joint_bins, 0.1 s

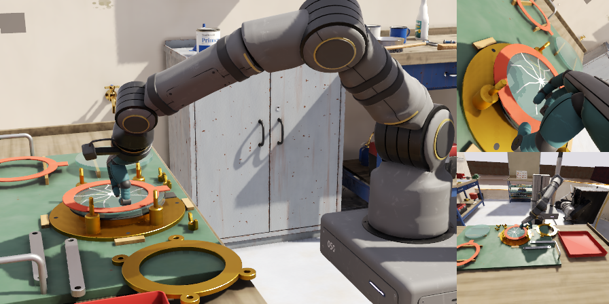R joints -29 43 -54 94 -2 44 74, 512 -193 71, 0 0 -100, 8 -100 0, 19, tips 14 17 91, 14 62 92, 5 37 63. Torso joints 530. Base. Camera 636 885 476, -27 -92 -29, -96 29 -1

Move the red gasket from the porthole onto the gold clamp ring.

129 130 129 128 129 126 129 63 128 128 128 128 128 128 128 128 128 128 128 128 128
